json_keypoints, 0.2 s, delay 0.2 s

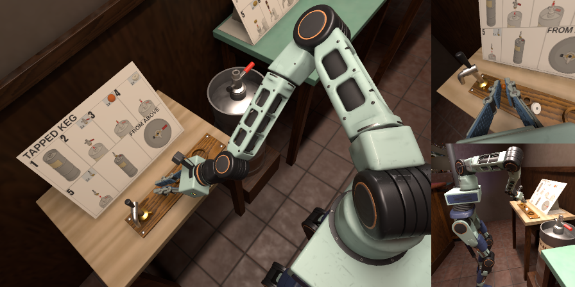R 518 193 79, 65 48 -59, 60 -80 1, 13. Base. Camera 103 259 894, 41 -30 -86, -74 -66 -12
{"arm": {"points": [440.3, 134.9, 149.8, 508.6, 205.8, 79.2, 528.3, 179.4, 79.4]}, "base": [0.0, 0.0, 0.000]}

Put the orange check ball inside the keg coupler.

{"arm": {"points": [438.4, 83.8, 167.2, 511.8, 149.7, 97.3, 528.2, 124.7, 97.4]}, "base": [-0.1, 0.1, 0.000]}
